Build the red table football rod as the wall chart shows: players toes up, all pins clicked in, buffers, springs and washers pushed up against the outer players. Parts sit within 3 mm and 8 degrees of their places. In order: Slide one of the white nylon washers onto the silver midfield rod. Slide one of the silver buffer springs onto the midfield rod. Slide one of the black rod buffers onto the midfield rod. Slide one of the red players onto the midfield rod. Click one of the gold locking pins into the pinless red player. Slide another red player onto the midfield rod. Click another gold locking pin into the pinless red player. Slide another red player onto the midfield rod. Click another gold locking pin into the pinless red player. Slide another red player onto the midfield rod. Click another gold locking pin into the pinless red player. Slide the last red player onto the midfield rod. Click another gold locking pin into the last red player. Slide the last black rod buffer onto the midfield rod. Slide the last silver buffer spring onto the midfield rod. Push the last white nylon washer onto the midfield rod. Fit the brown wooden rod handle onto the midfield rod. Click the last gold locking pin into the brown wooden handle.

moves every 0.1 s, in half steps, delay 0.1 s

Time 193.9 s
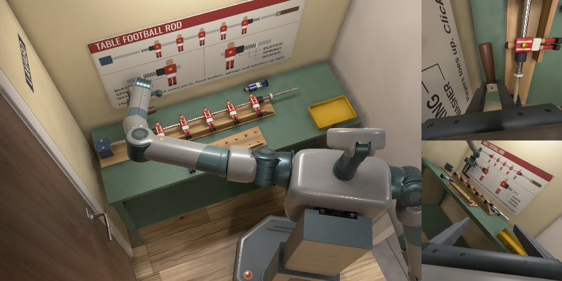C562 R638918454430512570558452566128e700908323 L413917501469595504541517410032e441826418

L672498543e517538561
L672498543494504496500e523538569
L670496543494504496500
L670496541492504496500
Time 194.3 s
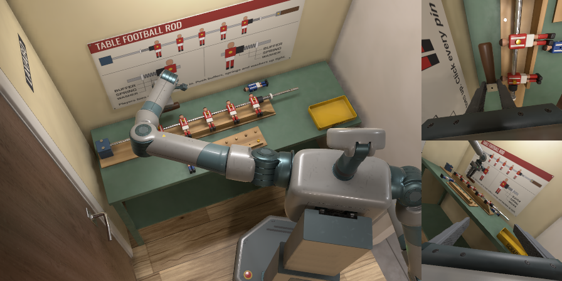C562 R638918454430512570558452566128e700908323 L440917508470596501540513409032e443832427

L670498541492504496500
L670498541
L668498540494504498500
L668496540494504498500e565544603
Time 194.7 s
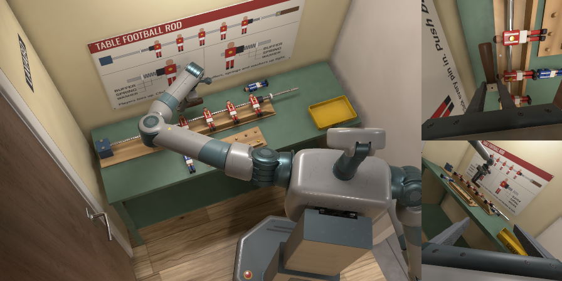C562 R638918454430512570558452566128e700908323 L467917514472596497538508408032e449840441

L668496540492504496500e575538608
L670496541492504496500
L670496541494504496500
L668498538494504496500
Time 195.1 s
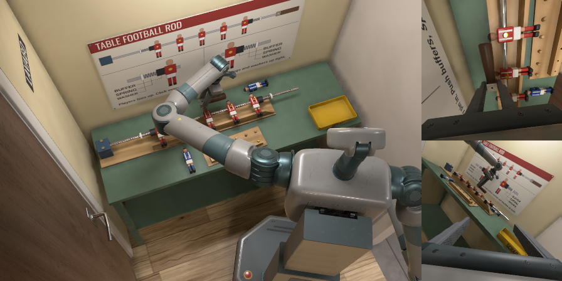C562 R638918454430512570558452566128e700908323 L494917521474596494536504407032e461847457

L668498538e601514601
L668498538496502496500e607496601
L668496540e613484600
L668496542e619480594
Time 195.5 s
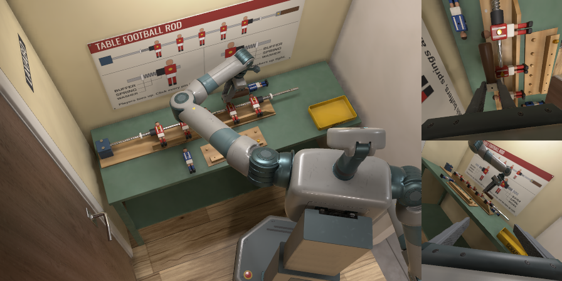C562 R638918454430512570558452566128e700908323 L524917529475596491534501406032e481850478

L668496542e626474588
L668496540e638482583
L668494540
L668496540
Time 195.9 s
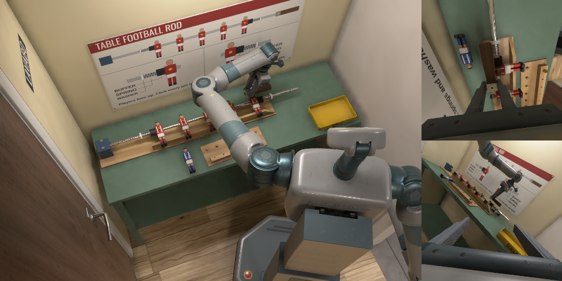C562 R638918454430512570558452566128e701908323 L547917535475596491534500406032e497847489

L666496540
L666496540
L666496540
L668498540
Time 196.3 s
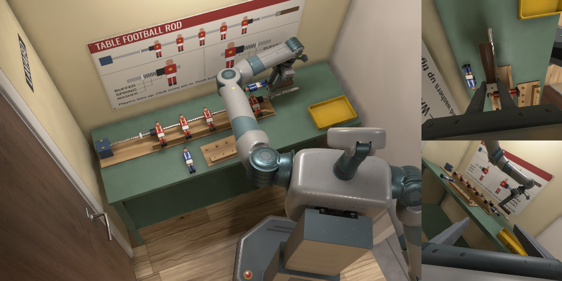C562 R638918454430512570558452566128e701908323 L574916542476596491535500406032e522847498

L666500540e686486513
L658504538e688482501
L640512535
L601534525
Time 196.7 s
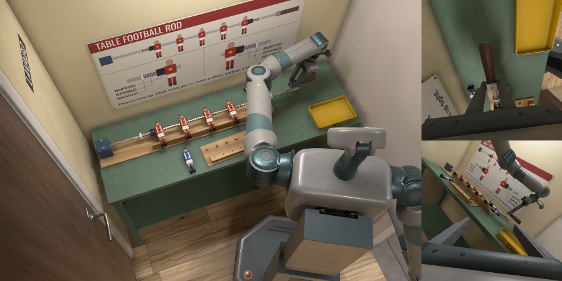C562 R638918454430512570558452566128e701908323 L601917548475596490535499406032e552846501

L557558515
L524570507
L506570502
L498550500
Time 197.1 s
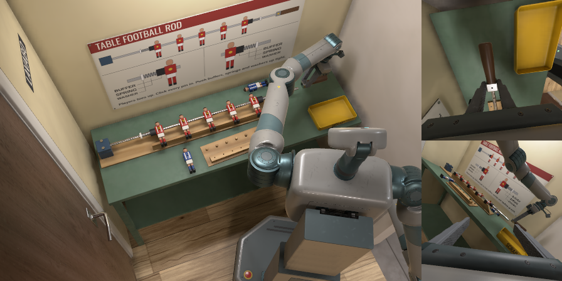C562 R638918454430512570558452566128e701908323 L614924552476597491534500406032e571848498

hold
hold
hold
hold
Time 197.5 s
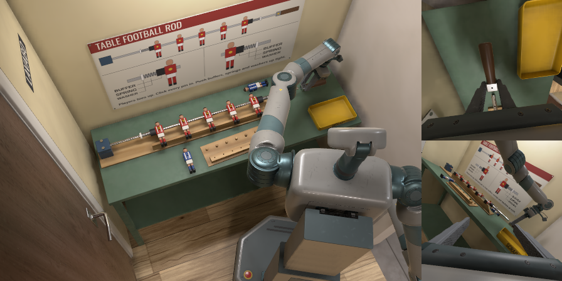C562 R638918454430512570558452566128e701908323 L614930552476597491534500406032e573851496

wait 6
L498498498
hold
hold
hold
L492496498502502504500
L486494495506502506500
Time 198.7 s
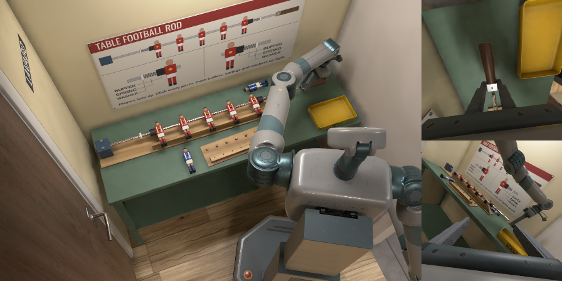C562 R638918454430512570558452566128e701908323 L614930552476597491534500406032e573851497

L484494495
hold
L486496493
L482498491
